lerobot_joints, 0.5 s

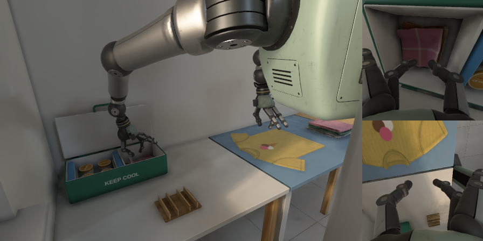R joints 97 19 -120 90 -70 10 -35, 515 -140 213, -11 -10 -99, -96 -24 13, 44, tips 0 -32 145, 23 101 131, 0 30 147, -23 103 129. L joints 75 47 -113 46 -51 28 25, 590 479 107, 7 -24 -97, -28 93 -25, 22, tips 0 21 145, 23 -100 131, 0 -19 147, -23 -102 130. Torso joints 892. Base. Camera -312 401 573, 93 -15 -34, -17 -98 -3
{"right_j1.pos": 96.6, "right_j2.pos": 19.2, "right_j3.pos": -120.2, "right_j4.pos": 90.0, "right_j5.pos": -69.5, "right_j6.pos": 10.0, "right_j7.pos": -34.7, "right_grip.pos": 35, "right_thumb_x.pos": 0.0, "right_thumb_y.pos": -31.9, "right_thumb_z.pos": 145.2, "right_index_x.pos": 23.0, "right_index_y.pos": 100.5, "right_index_z.pos": 131.1, "right_middle_x.pos": 0.0, "right_middle_y.pos": 30.1, "right_middle_z.pos": 146.6, "right_ring_x.pos": -23.0, "right_ring_y.pos": 102.5, "right_ring_z.pos": 128.9, "left_j1.pos": 75.0, "left_j2.pos": 47.0, "left_j3.pos": -113.1, "left_j4.pos": 46.1, "left_j5.pos": -51.0, "left_j6.pos": 28.2, "left_j7.pos": 25.0, "left_grip.pos": 18, "left_thumb_x.pos": 0.0, "left_thumb_y.pos": 20.9, "left_thumb_z.pos": 145.1, "left_index_x.pos": 23.0, "left_index_y.pos": -100.3, "left_index_z.pos": 131.3, "left_middle_x.pos": 0.0, "left_middle_y.pos": -19.2, "left_middle_z.pos": 146.7, "left_ring_x.pos": -23.0, "left_ring_y.pos": -101.8, "left_ring_z.pos": 129.6, "t1.pos": 892.3, "forward.pos": 0.0, "left.pos": 0.0, "turn_left.pos": 0.0}

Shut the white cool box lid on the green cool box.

{"right_j1.pos": 96.6, "right_j2.pos": 19.2, "right_j3.pos": -120.2, "right_j4.pos": 90.0, "right_j5.pos": -69.5, "right_j6.pos": 10.0, "right_j7.pos": -34.7, "right_grip.pos": 35, "right_thumb_x.pos": 0.0, "right_thumb_y.pos": -31.8, "right_thumb_z.pos": 145.2, "right_index_x.pos": 23.0, "right_index_y.pos": 102.7, "right_index_z.pos": 129.0, "right_middle_x.pos": 0.0, "right_middle_y.pos": 30.1, "right_middle_z.pos": 146.3, "right_ring_x.pos": -23.0, "right_ring_y.pos": 101.9, "right_ring_z.pos": 129.3, "left_j1.pos": 90.7, "left_j2.pos": 58.0, "left_j3.pos": -114.2, "left_j4.pos": 64.2, "left_j5.pos": -61.9, "left_j6.pos": 23.6, "left_j7.pos": 27.1, "left_grip.pos": 17, "left_thumb_x.pos": 0.0, "left_thumb_y.pos": 19.9, "left_thumb_z.pos": 145.1, "left_index_x.pos": 23.0, "left_index_y.pos": -103.1, "left_index_z.pos": 128.6, "left_middle_x.pos": 0.0, "left_middle_y.pos": -18.2, "left_middle_z.pos": 146.7, "left_ring_x.pos": -23.0, "left_ring_y.pos": -102.2, "left_ring_z.pos": 129.3, "t1.pos": 892.2, "forward.pos": 0.0, "left.pos": 0.0, "turn_left.pos": 0.0}
